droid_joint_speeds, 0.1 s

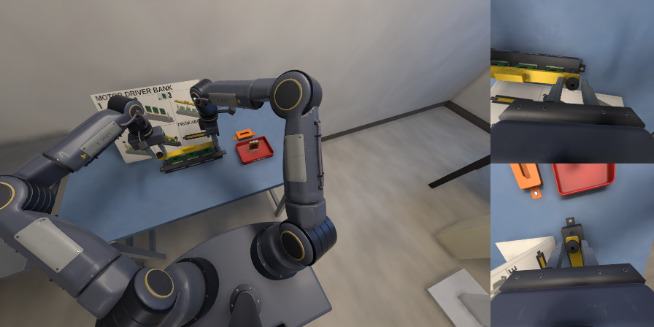R joints -10 47 17 74 147 -72 133, 545 -68 107, 0 0 -100, -99 12 0, 35. L joints 26 57 67 79 113 -91 -136, 547 166 107, 0 0 -100, -1 100 0, 35. Torso joints 494. Base. Camera 41 -24 646, 52 -19 -83, -35 -94 0

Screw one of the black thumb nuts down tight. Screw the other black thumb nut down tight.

[0.22, 0.07, 0.42, -0.01, -0.30, -0.15, -1.94, 0.69, -0.09, -0.15, -0.27, 0.00, 0.21, 0.15, 2.03, 0.68, 0.000, 0.000, 0.000, 0.00]
